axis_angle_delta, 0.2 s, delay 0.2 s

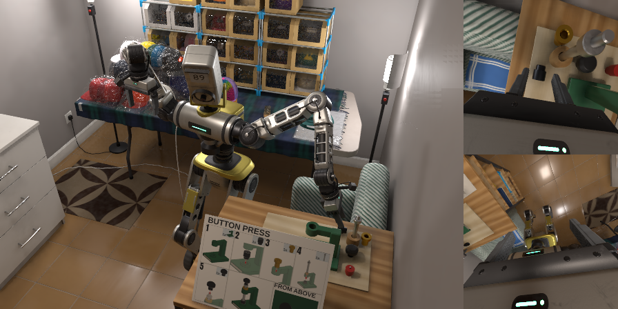R 328 -92 455, 0 0 -100, 0 -100 0, 110. L 104 655 74, -10 43 -90, 97 24 0, 46. Base. Camera 1332 927 1221, -69 -43 -58, -53 85 0

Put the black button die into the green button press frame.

right position: 0.0 0.0 0.0
left position: 0.1 0.0 -3.2; rotation: -1.00 0.03 0.08 0.5
base: 0.0 0.0 0.0
